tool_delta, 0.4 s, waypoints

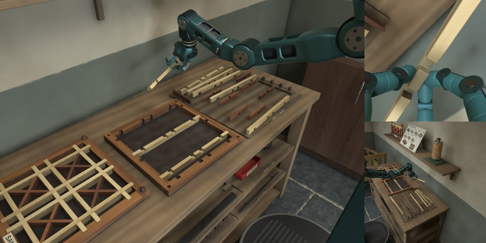R -48 549 1162, -51 72 47, -69 -67 28, 7, tips 0 -22 152, 6 3 149, -6 3 149. Base. Camera 745, 0 60 80, 100 0 0

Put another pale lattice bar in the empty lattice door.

R573489485503507430501t500522488i479488483m522487482 B500500500
